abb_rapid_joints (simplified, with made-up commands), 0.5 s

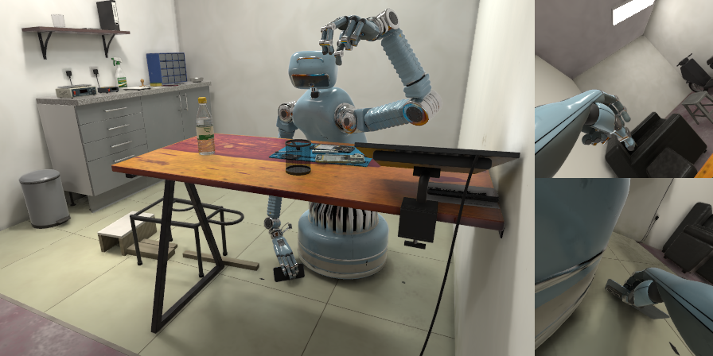R joints 30 20 -41 34 -43 36 42, 304 -83 38, -17 4 -98, 41 91 -4, 23, tips 22 109 110, 25 142 127, 7 155 133, -14 184 111, -35 168 90. L joints 37 104 61 100 77 -81 26, 599 400 1063, 50 4 -87, -86 -7 -50, 40, tips 16 -61 127, 26 -117 127, 7 -118 127, -9 -63 72, -20 -61 62. Torso joints 15. Camera 1383 1036 1067, -61 -72 -33, -76 65 -3
T_ROB_R: MoveAbsJ [30.2,19.9,-41.4,33.6,-42.9,35.8,42.1], v10, fine, tool0;
T_ROB_R: g_MoveTo 23.3;
T_ROB_R: Set_thumb [22.1,109.0,110.2];
T_ROB_R: Set_index [25.1,142.1,127.0];
T_ROB_R: Set_middle [6.9,155.5,133.1];
T_ROB_R: Set_ring [-14.4,183.9,110.5];
T_ROB_R: Set_little [-35.2,167.6,90.3];
T_ROB_L: MoveAbsJ [37.3,104.2,61.0,99.6,76.6,-81.4,26.0], v10, fine, tool0;
T_ROB_L: g_MoveTo 39.9;
T_ROB_L: Set_thumb [16.4,-60.9,127.5];
T_ROB_L: Set_index [26.0,-116.9,127.2];
T_ROB_L: Set_middle [6.7,-117.7,127.4];
T_ROB_L: Set_ring [-9.1,-62.6,71.5];
T_ROB_L: Set_little [-20.3,-60.6,62.4];
Set_torso [15.2];

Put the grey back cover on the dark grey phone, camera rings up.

T_ROB_R: g_MoveTo 15.3;
T_ROB_R: Set_thumb [22.0,109.6,110.4];
T_ROB_R: Set_index [25.1,142.1,126.9];
T_ROB_R: Set_middle [6.9,138.2,136.1];
T_ROB_R: Set_ring [-14.4,183.6,110.6];
T_ROB_R: Set_little [-35.3,167.5,90.4];
T_ROB_L: g_MoveTo 39.8;
T_ROB_L: Set_thumb [16.5,-60.9,127.5];
T_ROB_L: Set_index [26.3,-116.8,127.4];
T_ROB_L: Set_middle [6.7,-117.7,127.3];
T_ROB_L: Set_ring [-9.3,-62.6,70.9];
T_ROB_L: Set_little [-20.1,-61.0,61.8];
